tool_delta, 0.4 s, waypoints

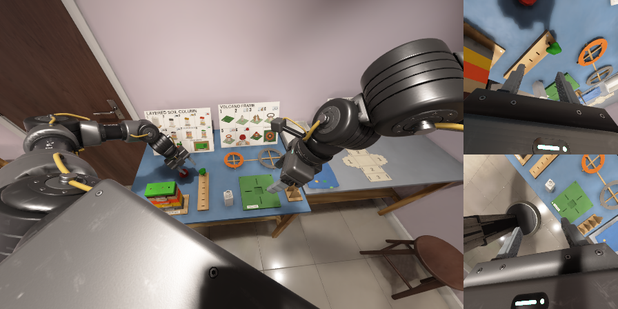R 120 358 224, -30 94 13, 39 0 92, 74. L -227 666 471, 35 93 6, 72 -31 62, 59. Base. Head 28 50. Camera 840, 0 77 64, 100 0 0

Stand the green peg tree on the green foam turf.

R500500500 L515523549500501447500 B500500500
